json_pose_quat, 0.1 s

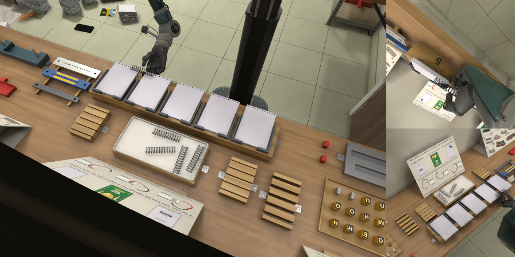R 378 -352 73, 94 0 35, 35 0 -94, 12, tips 17 28 106, 17 66 108, 6 43 74, -10 40 66, -21 39 59. Base. Camera 935 83 817, -46 -18 -87, -38 93 1
{"arm": {"position": [0.378, -0.352, 0.073], "rotation": [0.580, -0.404, 0.404, -0.581], "gripper": 0.012, "thumb": [0.017, 0.028, 0.106], "index": [0.017, 0.066, 0.108], "middle": [0.006, 0.043, 0.074], "ring": [-0.010, 0.040, 0.066], "little": [-0.021, 0.039, 0.059]}, "base": [0.000, 0.000, 0.000]}

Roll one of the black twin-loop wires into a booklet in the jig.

{"arm": {"position": [0.382, -0.351, 0.073], "index": [0.017, 0.066, 0.107], "ring": [-0.011, 0.040, 0.066]}}
